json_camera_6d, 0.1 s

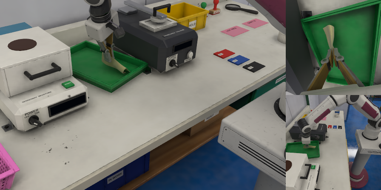R -119 -135 1150, 6 60 80, -56 68 -47, 2. Camera 584, 3 -83 -55
{"arm": {"position": [-0.119, -0.135, 1.150], "rotation": [0.825, 0.424, -0.374, -0.563, 0.680, -0.470], "gripper": 0.002}}

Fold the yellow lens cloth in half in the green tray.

{"arm": {"position": [-0.133, -0.114, 1.142], "rotation": [0.825, 0.424, -0.373, -0.562, 0.680, -0.471], "gripper": 0.002}}
